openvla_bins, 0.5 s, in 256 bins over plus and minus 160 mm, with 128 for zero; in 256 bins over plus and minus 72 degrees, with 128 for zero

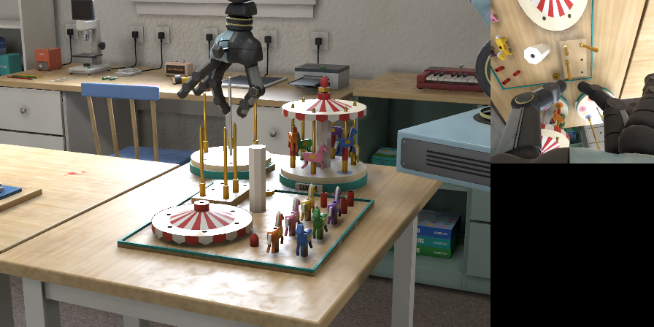R -26 -132 1799, -7 95 31, -85 -22 48, 20, tips 0 -23 176, 30 124 157, 0 21 178, -30 122 159. Base. Camera 575, -1 -97 -26

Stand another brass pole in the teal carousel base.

129 156 135 128 128 128 34 128 129 128 128 128 128 128 128 128 128 128 128 128 128 128
